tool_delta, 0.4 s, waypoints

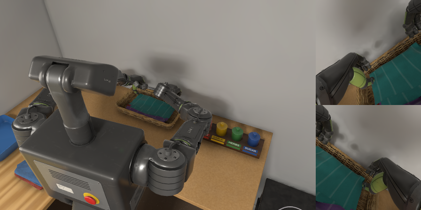R 24 885 1044, 6 98 21, 40 -21 89, 29, tips 15 25 124, 21 69 125, 4 69 125, -13 69 122, -28 72 109. L -144 888 1135, 14 98 15, -53 20 -83, 29, tips 15 -25 124, 21 -69 126, 4 -69 125, -13 -70 122, -28 -71 109. Base. Camera 971, -3 66 75, 100 5 0

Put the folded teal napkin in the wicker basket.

R501490467507500500504t500498500i500502500m500502500r500502500l500501500 L498511466492501500503t500502500i500500500m500499500r500500500l500499500
